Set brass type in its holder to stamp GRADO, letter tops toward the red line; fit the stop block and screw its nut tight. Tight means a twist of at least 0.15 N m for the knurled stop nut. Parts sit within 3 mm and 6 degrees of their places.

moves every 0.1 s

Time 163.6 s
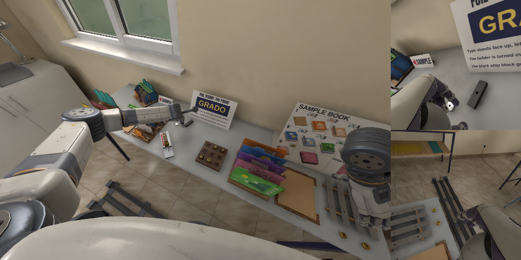C550 R616606272532592525533514407096t515488623i521606624m504606625r487607622l472604602e632516231 L481652389514599503522500402017t515476624i515430626m507457574r490460566l479461560e413578319 E510550

L506500510503485489500
L506500510503485490500
L506501509504486490500e507507500
L507501509505486490500
L507501509505485491500
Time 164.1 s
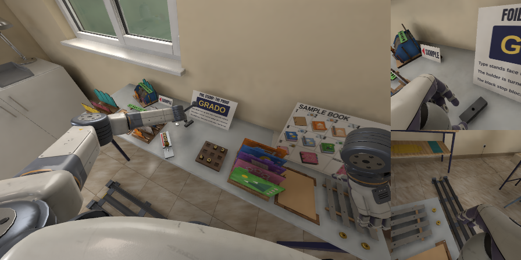C550 R616606272532592525533514407096t515488623i521606624m504606625r487607622l472604602e632516232 L485652395530594517548500412017t515476624i515430626m507457574r490460566l479461560e416583318 E510550

L507501509506485491500
L506502509506485491500
L507506508506486492500
L507511507506487493500
L505516505505491495500
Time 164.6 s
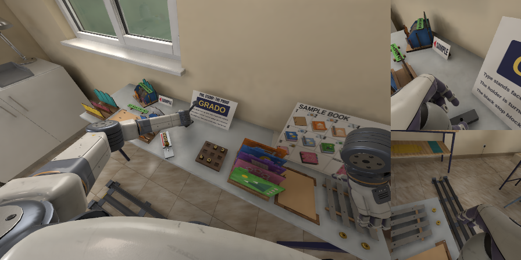C550 R616606272532592525533514407096t515488623i521606624m504606625r487607622l472604602e632516232 L489655400537586535569500427017t515476624i515430626m507457574r490460566l479461560e423591317 E510550

L502518503503495498500e511508498
L500512501
hold
hold
L500500500
L500501500
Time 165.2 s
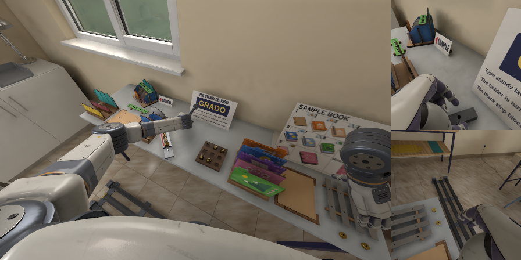C550 R616606272532592525533514407096t515488623i521606624m504606625r487607622l472604602e632517232 L489659401537585538571500429017t515476624i515430626m507457574r490460566l479461560e426593317 E510550

L500505500
L499510500
L499511500
L500509500
L501506500
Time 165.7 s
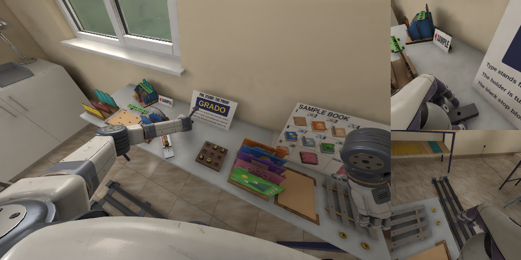C550 R616606272532592525533514407096t515488623i521606624m504606625r487607622l472604602e632517232 L489664401537585537571500429017t515476624i515430626m507457574r490460566l479461560e428595316 E510550

hold
hold
hold
Le499508495
Lt500500501e499517489
L500500499500501499500e501521487
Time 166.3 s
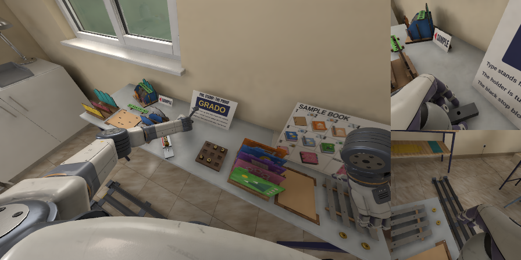C550 R616606272532592525533514407096t515488623i521606624m504606625r487607622l472604602e632516231 L489664401537585537571500429017t515475624i515430626m507457574r490460566l479461560e428599314 E510550

Le503520486
L500500500500500500500e506520486
Le508520486
Le509520485
Le511519485
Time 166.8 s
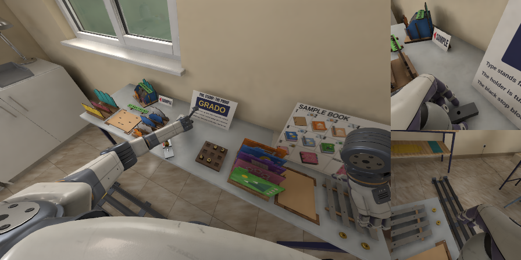C550 R616606272532592525533514407096t515488623i521606624m504606625r487607622l472604602e632516232 L489664401538585537570499429017t515476625i515430626m507457574r490460566l479461560e431610306 E510550

Le513518485
Le514517485
Lt500493500i500505500e514515486
L500501500
Lt500493500i500506500
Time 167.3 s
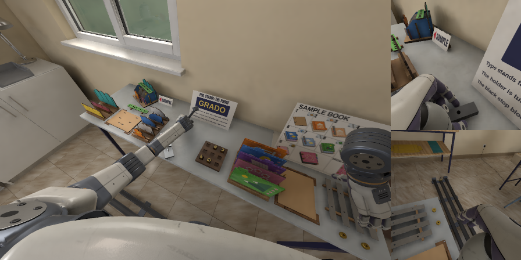C550 R616606272532592525533514407096t515488623i521606624m504606625r487607622l472604602e632517232 L489664401538585537570499429011t515471625i515434626m507457574r490460566l479461560e437617299 E510550

Lt500495500i500506500
Lt500495499i500505499r500500499l500500499
Lt500490497i501509497m500500498r500500497l500500498
L500499500t500493498i501505498m500500497l501500497
L500488500500499500500t500495498i501504499m500500497r500500497
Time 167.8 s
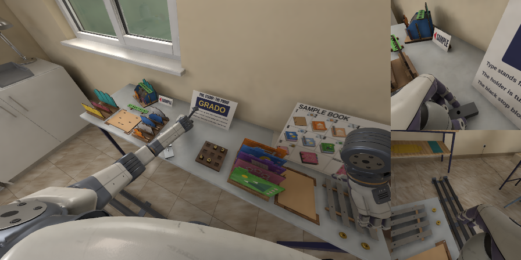C550 R616606272532592525533514407096t515488623i521606624m504606625r487607622l472604602e632516232 L489664400538585537570499429006t515468625i515437625m507457572r490460564l479461558e437617299 E510550

L499476497500498500500t500494498i501506498m500500497r500500497l501500497
L494471487500493500500t501493498i501507498m500500497r500500497
L490473476500488500500m500500497r500500497l500500498
L488482470500484500500t501491498i501508498m500500497l500499498
L486492469500482500500t501490497i501509497m500500497r500499498
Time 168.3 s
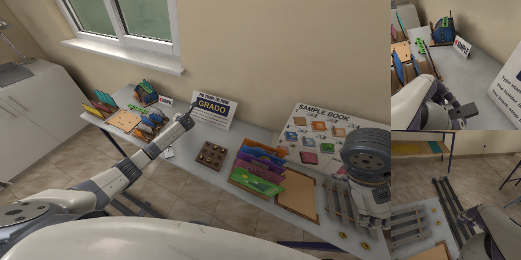C550 R616606272532592525533514407096t515488623i521606624m504606625r487607622l472604602e632516232 L484651391530585544583499444006t515468624i515437625m507457567r491460560l479461554e434620296 E510550

L486499468500481500500t501488497i501511497m500500497r500499498l500499498
L486500468500481501500t501487496i502513496m500500497r500499498l500499498
L486500467500482501500t501486496i502514496r499499498e503510485
L486501467500482500500t502484495i503516495m500499498e503509486
L486501468500481500500r499499499l500499499e504509486
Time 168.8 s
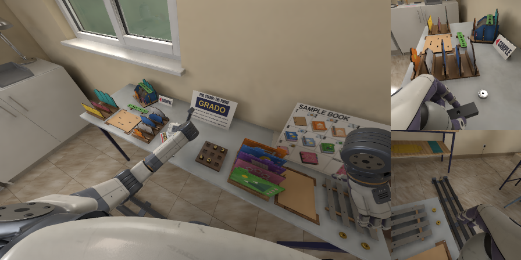C550 R616606272532592525533514407096t515488623i521606624m504606625r487607622l472604602e632516232 L475651373513585551597500475005t515467624i516437625m507456564r490459557l479459552e435626286 E510550

L486501468500481500500r500499499
L487501468499482500500m500499499
L487501468499482500500
L487500469500481501500e512509482
L487500470500482501500e527513470
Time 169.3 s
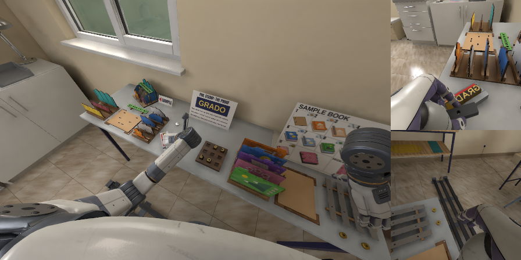C550 R616606272532592525533514407096t515488623i521606624m504606625r487607622l472604602e632516232 L467651356495585553600500509006t515467624i516437625m507455563r490458556l478458551e439631277 E510550

L487502471500482500500e537514462
L488505472500484500500e535510464
L492509480500488501500e522505476
L495511489500493501500
L497508495t502487496i501513496r500499499
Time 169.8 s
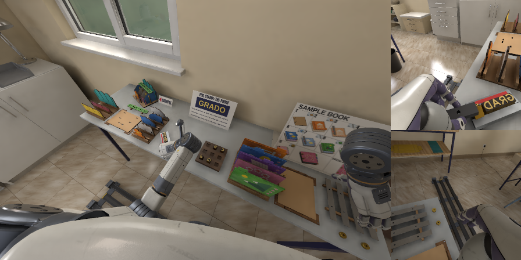C550 R616606272532592525533514407096t515488623i521606624m504606625r487607622l472604602e632516232 L462655346484585550595500530006t515467624i516437625m507455562r490458556l478458551e451636262 E510550

Lt501492498i500508498
L500500499500499500500t501493498i500507498m500500501r500499500
L501500500
Lt501493498m500501501l500500501
L500500501498500500500r500500501
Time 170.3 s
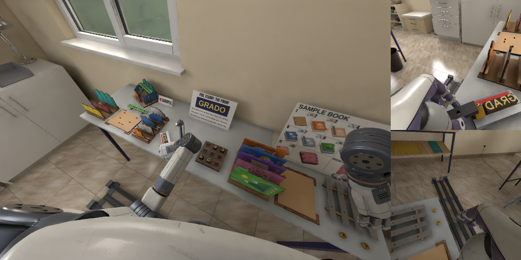C550 R616606272532592525533514407096t515488623i521606624m504606625r487607622l472604602e632516232 L462655345484585550595500531006t516468624i515437625m507455563r490457556l478458552e452636262 E510550

L500500501493500500500e514498502
L501500502489500499500e526497502
L501502502491500499500
L501503501
L499505500
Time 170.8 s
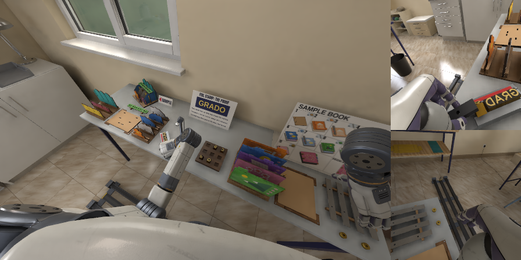C550 R616606272532592525533514407096t515488623i521606624m504606625r487607622l472604602e632516232 L462656346484591539595503531006t516467624i515437625m507456563r490457557l478458552e459635263 E510550

L499506500e495500500
L500507500t500491498i501509498e493500501
L500509500t500489497i502510497r499500499l501500499e493501501
L499509500t500488496i502512496m500499500e494501501
L499509500t499487496i502514496l500500499e494501501
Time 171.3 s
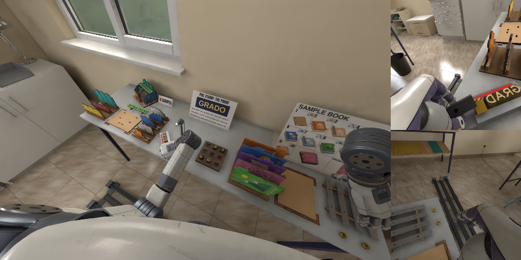C550 R616606272532592525533514407096t515488623i521606624m504606625r487607622l472604602e632516232 L462659346484591539595503531000t516461623i516444623m507455563r490457556l478458551e456635264 E510550

L500507500t500491497i501508498m500499499e495501501
L501504500t499500500i500500501e496500501
L501503499i500501500
Lt499499500i500502499
L500501500t499501501i500501500m500501502r500500501l501500501
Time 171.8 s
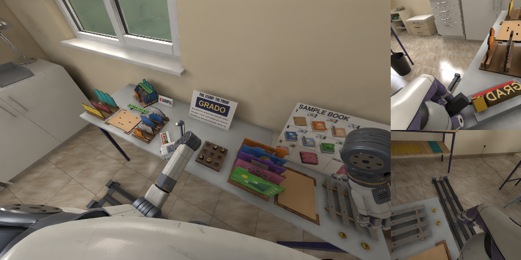C550 R616606272532592525533514407096t515488623i521606624m504606625r487607622l472604602e632516232 L462661346484591540595503531000t516461623i516443624m507455563r489457556l478458551e455635264 E510550

Lm499501503r500501502l501501502
Lm499501504r500501503
Lt500499500l501501502
Lm500500502
Lr500500501l501500501
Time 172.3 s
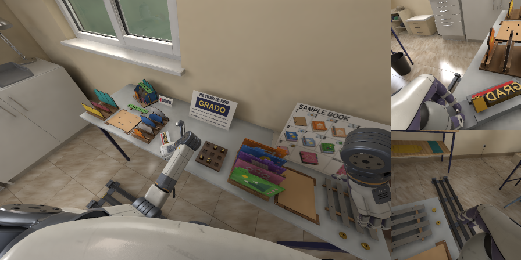C550 R616606272532592525533514407096t515488623i521606624m504606625r487607622l472604602e632516232 L462661346484591539595503531000t515461623i516443625m506456567r490458559l479460554e455635264 E510550

Lm500500502l500500501
Lt500501500i500501500r500501502
Li500499500m500500502l500501502
Lm500500502r500501502
Lt500505501i500497501m500500502r500500502l500500502
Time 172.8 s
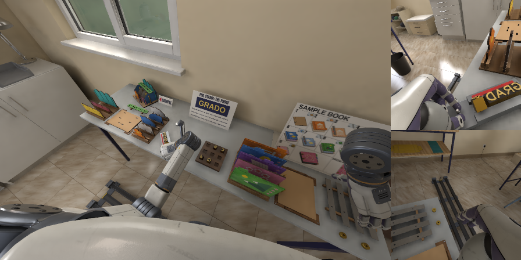C550 R616606272532592525533514407096t515488623i521606624m504606625r487607622l472604602e632516232 L462661346484591539595503531000t515462623i516442625m506456570r490459562l478461556e455635264 E510550

Li499498501m500500502r500500502l500500502
Lm500500502r500500502
Lm500500502r500500502l501500502
Lm500500502r500500502
Lm500500502r500500502
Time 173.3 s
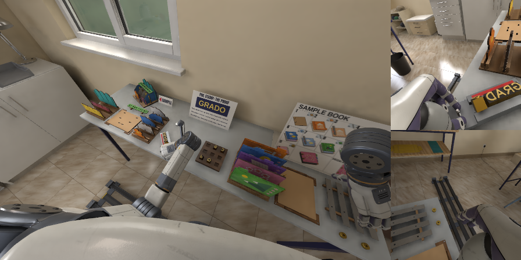C550 R616606272532592525533514407096t515488623i521606624m504606625r487607622l472604602e632516232 L462661346484591539595503531004t515467624i515440626m506456573r490459565l479460559e455635264 E510550

Lm500500502l500500501
hold
hold
hold
hold
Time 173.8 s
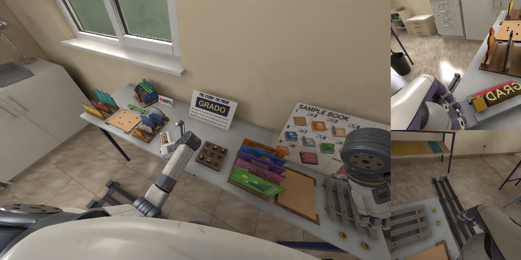C550 R616606272532592525533514407096t515488623i521606624m504606625r487607622l472604602e632516232 L462661346484591539595503531004t515467624i515440626m506456574r490459566l478460559e455635264 E510550

hold
L500499500t500512500i500488500
L500496500t500514500i500486500
L500491500e507500498
L499487501e512499497
L498486505499500499500e513498502
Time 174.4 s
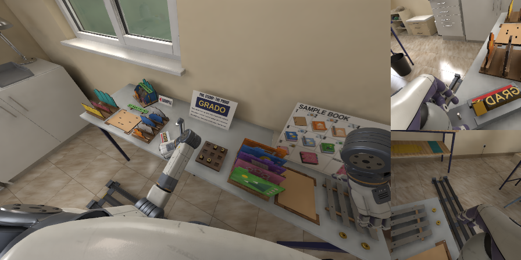C550 R616606272532592525533514407096t515488623i521606624m504606625r487607622l472604602e632517232 L461657346485591539595503531024t515480624i515426626m506456574r490459566l478460559e457635264 E510550

L496488510498499498500e511496508
L495493514497499497500e507495514
L494497517496500497500
L494500516496500498500
L495502512497499498500
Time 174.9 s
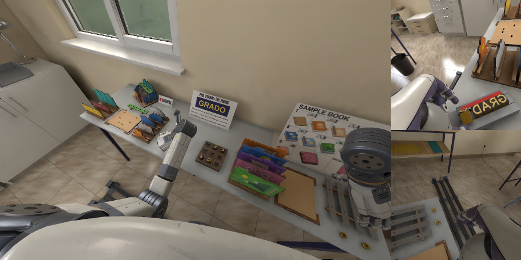C550 R616606272532592525533514407096t515488623i521606624m504606625r487607622l472604602e632516232 L459654353489594533595500532025t515481624i515426626m506456574r490459566l478460559e461632271 E510550

L497505507e495498508
L498506504e492500505
hold
hold
hold
L501504499
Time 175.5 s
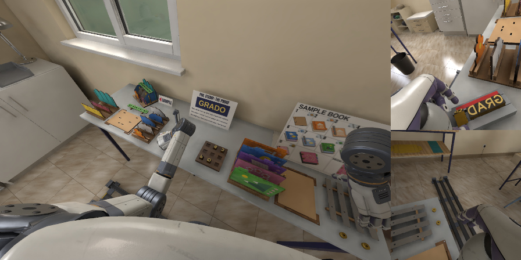C550 R616606272532592525533514407096t515488623i521606624m504606625r487607622l472604602e632516232 L458656355489594532595500533025t515481624i515426626m506456574r490459566l478460559e459632273 E510550

L501508499e494500500
L500508500e491500502
L499505501e493500502
hold
hold
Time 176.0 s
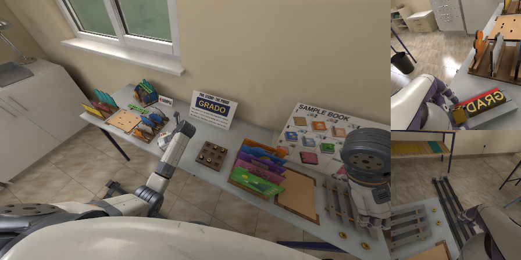C550 R616606272532592525533514407096t515488623i521606624m504606625r487607622l472604602e632516232 L458659355489594533595500533025t515481624i515426626m506456574r490459566l478460559e456632274 E510550

Lt500495500i500506500
hold
Lt500495500i500507499
Lt499500500i500503499
Lt500495499i500507498m500500499
Lt501491498i501511498m500500497r500500497l501500498
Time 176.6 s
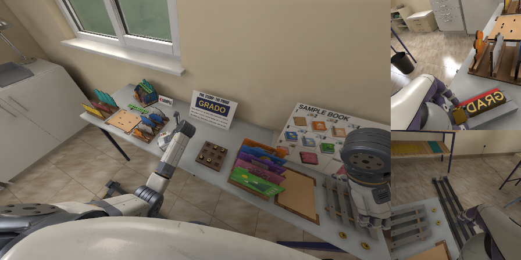C550 R616606272532592525533514407096t515488623i521606624m504606625r487607622l472604602e632516232 L458659355489594533595500532020t515478625i515429626m506456574r490459566l478460559e456632274 E510550

Lt501488497i501514497
L501500499m500500497r500500497l501500497
L501498499m500500497r500500497
L501496499m500500497l501500498e504500499
L501494498m500500497r500500497l501500498e507500498
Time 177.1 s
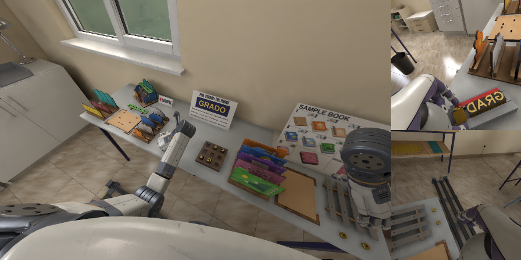C550 R616606272532592525533514407096t515488623i521606624m504606625r487607622l472604602e633516231 L458659355489594532595500532020t515477624i515429626m506456569r490459561l479460556e457632273 E510550

L501491498500500500500e508500498
L501491498t500493499i501508498m500500497r500499497l500500498e508499498
Lt500500501i500501500m500500497l500500498e505499499
Lt500500501i500501501m500499498l500499498
Lt499506502i498493502m500500501r500500501l500500501
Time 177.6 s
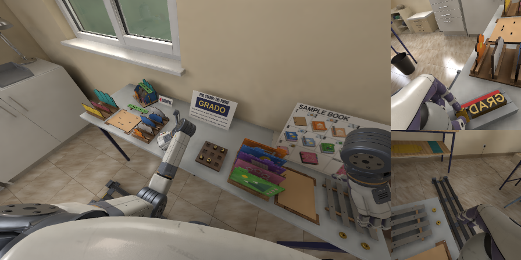C550 R616606272532592525533514407096t515488623i521606624m504606625r487607622l472604602e632516232 L458656354489594532595500532003t516467623i516442624m507456565r490459558l479460553e459632272 E510550

Lt499504502i499494502m500501506r500501505l500501504
Lt499512501i499486501m500501506
L499500502500501500500
L498501503m500500502r500500502l500500502e493500503
L499502502500501500500m500500502r500500502e493500503
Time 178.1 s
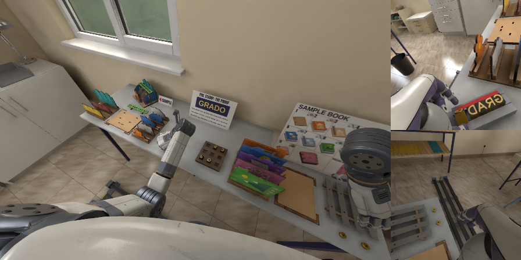C550 R616606272532592525533514407096t515488623i521606624m504606625r487607622l472604602e632516232 L458656355489594532595500531022t515479624i515427625m507457571r490460564l478461558e458632273 E510550

L500503500m500500503r500500502l501500502e495500501
L500505500r500500502e495501500
L500506500e494501501
L500505500l500500501e495500501
L500503500e496500501
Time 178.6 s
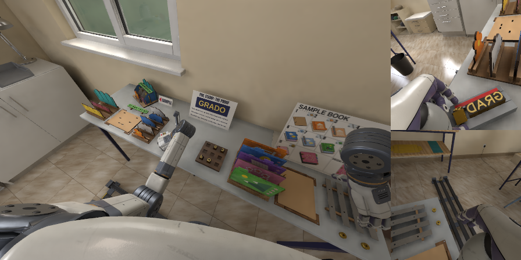C550 R616606272532592525533514407096t515488623i521606624m504606625r487607622l472604602e632517232 L458659355489594532595500531023t515480624i515427625m507457574r490460566l479461559e455632274 E510550

L500502500
hold
Lt500498500i500501500
Lt500495500i500504500
hold
Lt500499500i500504500
Lt501497500i501503500
Lt501495499i501505499m500500497r500500497l500500498
Ll501500497
L500500499m500500497r500500497
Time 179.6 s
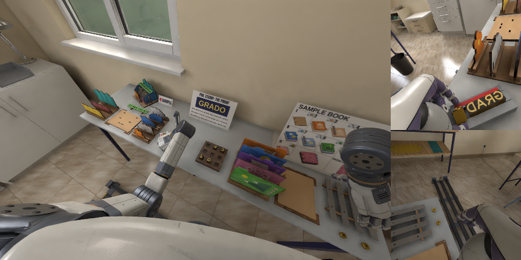C550 R616606272532592525533514407096t515488623i521606624m504606625r487607622l472604602e632516232 L458659355490594532595500531020t515478624i515428625m507457572r490460564l479461558e455632274 E510550

L500500498m500500497r500500497l501499497
L501500497m500500497r500500497
L502500495m500500497e504501494
L502500493r500499498l500499498e506502492
L502500492e505502492
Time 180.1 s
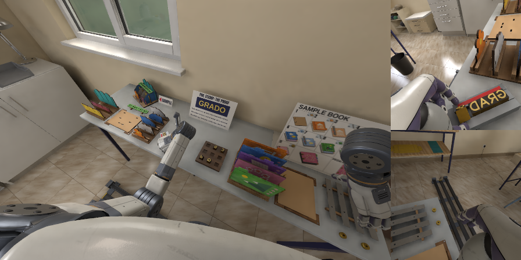C550 R616606272532592525533514407096t515488623i521606624m504606625r487607622l472604602e632517232 L459659353490594532595500531020t516478624i516429625m507457567r490460560l479460555e456633272 E510550

L503500492e504502492
L503500492e503502493
L502500494e503502494
L501500495t500496500i500503500m500499499r499499499e503501495
L501500497t499502501i499498501m500500502r499500502l500501502
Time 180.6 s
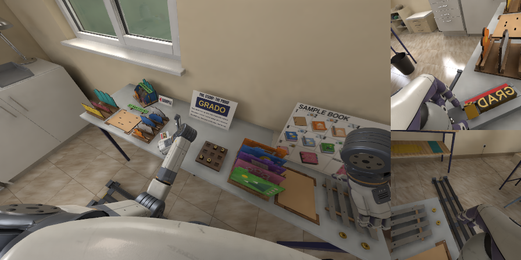C550 R616606272532592525533514407096t515488623i521606624m504606625r487607622l472604602e632516232 L460659349490594532595500531013t516473624i516433625m507456567r490459559l479459554e458634268 E510550

L501500498t499501500i499499500m499500507r500501507l500502506
L501500499t499502500i499498500
Lt500496499i500504499m500500504r500500503l500500503
Lt501494499i501506499m500500498r500499498l500499498
Lr500500497l501500497
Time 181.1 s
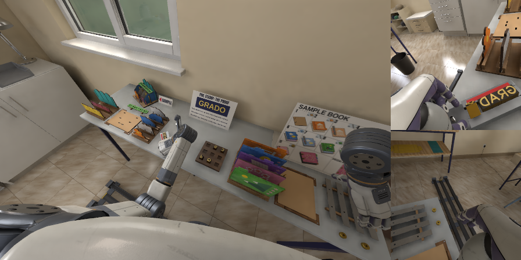C550 R616606272532592525533514407096t515488623i521606624m504606625r487607622l472604602e632517232 L460659349490594532595500531011t515471623i515434624m506457573r490459565l478461559e458634267 E510550

Lt500497500r500500498l501500498
L499493503t500500501i499500500e505499502
L497484508t499504501i499497501m500500502r500500501l500500501e511496505
L495485517t499506501i499494501r500500502l500500502e504494515
L492493527t500506500m500500502e491492526
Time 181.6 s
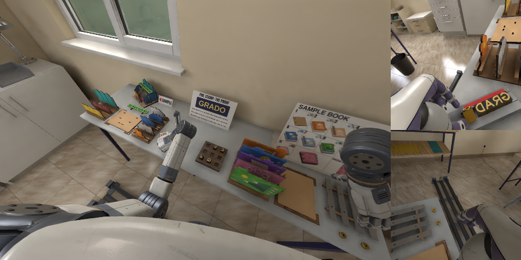C550 R616606272532592525533514407096t515488623i521606624m504606625r487607622l472604602e632517232 L459654353490594532595500531011t515472624i515434625m506457572r490460564l479461558e460632271 E510550

L491502526t500504500m500500502r500500502l500500502e486493525
L494506517r500500502e489496515
L497509508m500499501e492499507
L500511502e493500502
L500509500
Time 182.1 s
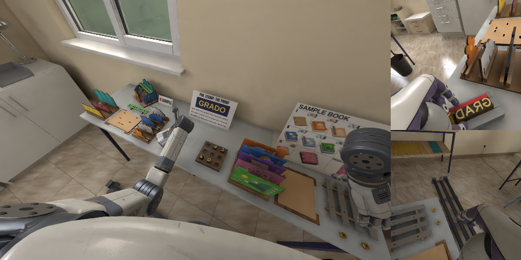C550 R616606272532592525533514407096t515488623i521606624m504606625r487607622l472604602e632516232 L456658361489594532595500531017t515475624i515431625m506456574r490460566l479461559e455630279 E510550

hold
L500501500500501500500
Lt500498500i500501500
Lt500496500i500509500
L500501500
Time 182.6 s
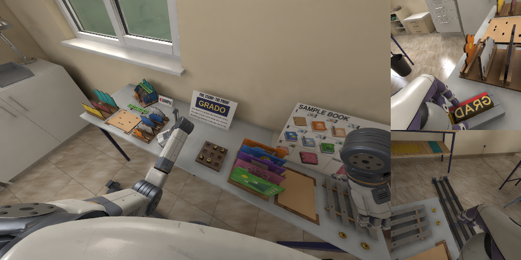C550 R616606272532592525533514407096t515488623i521606624m504606625r487607622l472604602e632517232 L456659361490594533595500530015t515474624i515432625m506456574r490460566l479461559e454630278 E510550

Lt500496500i500504500
Lt499496500i500503500
Li500499500
Lt499496500
Lt500498499i501503499
Lt500493498i501509498m500500499r500500498l500500499
Lt500487496i502515496m500500497r500500497l501500497
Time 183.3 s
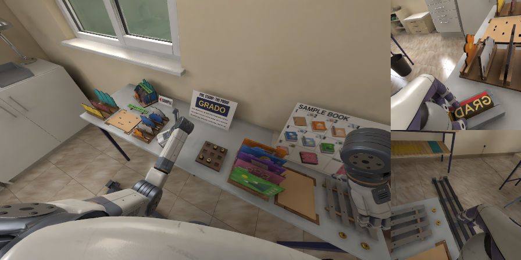C550 R616606272532592525533514407096t515488623i521606624m504606625r487607622l472604602e632517232 L456659361490594533595500530007t516470624i516438625m506456573r490460565l478461559e454630278 E510550

Lt501485496i502516495
L500500500m500500497r500500497l501499497
L501498500t501485495m500500497r500500497l501500497
L501495499t501488496i502511496m500500497
L500491500t500493498i501507498m500500497r500500497l500500498
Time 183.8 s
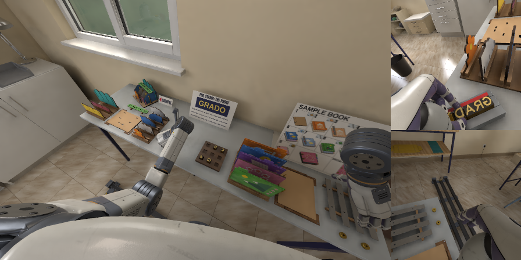C550 R616606272532592525533514407096t515488623i521606624m504606625r487607622l472604602e632517232 L456658360490594532595500530007t516469624i516439625m506456569r491460561l480461554e455630278 E510550

L501485500500501500500i501506498m500500497l500500498
L501479501500503500500t500494499m500500497r499499497l500499498e507499500
L503481502500509500500m500500497e502501498
L506489503500515500500t501493498i501507498l500499499e491503496
L506496504500517500500t501491498i501508498m500500498r500499499l500499499e486504495
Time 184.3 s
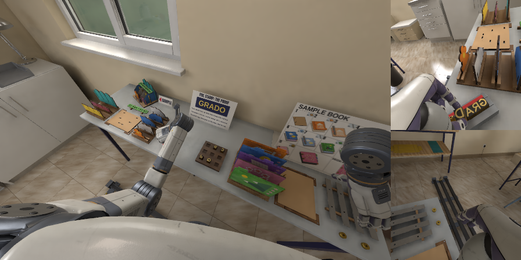C550 R616606272532592525533514407096t515488623i521606624m504606625r487607622l472604602e632517232 L458650362495594533599500514007t515470624i516439625m507456565r490459558l479459552e454631278 E510550

L507499504500518500500t501489497i501510497e482503496
L507500505500519500500t501488497i502512497m500499499r500499499l500499499e479503496
L507500505500519500500t501487496i502514495r500499499e481502495
L507500504500518500500t502485496i503515495e484502495
L507500504500519500500t502485495m500500499r500499499
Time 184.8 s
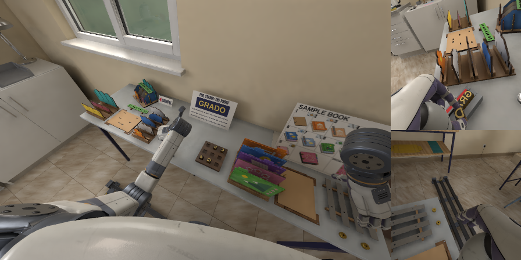C550 R616606272532592525533514407096t515488623i521606624m504606625r487607622l472604602e632516232 L463650364507594533598500479007t515469624i516440625m507455563r490458556l478458551e445632276 E510550

L507500505500519499500
L507499505501519499500
L507499505501518500500e481499498
L507500505500518500500e477497502
L507500505500519500500e477496502
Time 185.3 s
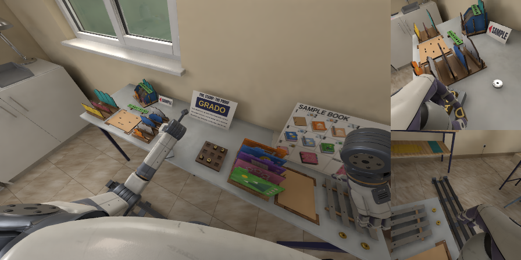C550 R616606272532592525533514407096t515488623i521606624m504606625r487607622l472604602e632517232 L467650366517594529587500450007t516469624i517439625m507455562r490457556l478458551e435632275 E510550

L507500505500519500500e480497501
L507500505500519499500
L507499505500519499500
L507499505500518500500
L507500506500518500500
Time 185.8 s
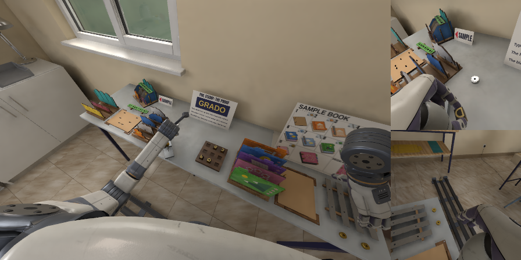C550 R616606272532592525533514407096t515488623i521606624m504606625r487607622l472604602e632516232 L472649369527594520561500421007t516469624i517439625m507455562r490457556l478458551e426630276 E510550

L507501506500519499500
L507502505500519499500
L507509505500517500500
L506518505501515500500
L504523503501510499500e491497499
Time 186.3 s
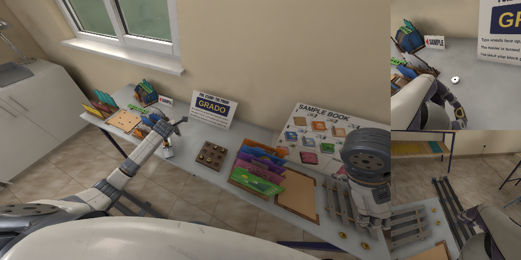C550 R616606272532592525533514407096t515488623i521606624m504606625r487607622l472604602e632516232 L475654371532594512535500406007t516469624i517439625m507455562r490457556l478458551e419627278 E510550

L502523501500505500500
L500515500
Lt503485496
hold
hold
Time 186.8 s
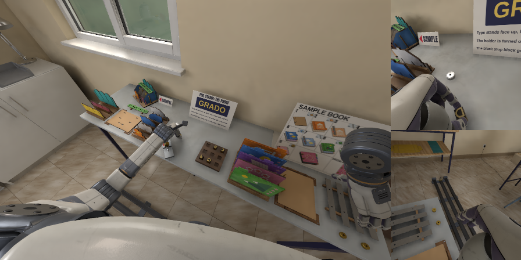C550 R616606272532592525533514407096t515488623i521606624m504606625r487607622l472604602e632516232 L476660372532594510530500405007t517469624i517439625m507455562r490457556l478458551e418627277 E510550

L500502500
L500504500
L500504500
L501503500t502489497i501511496
Lt500496499i500504499
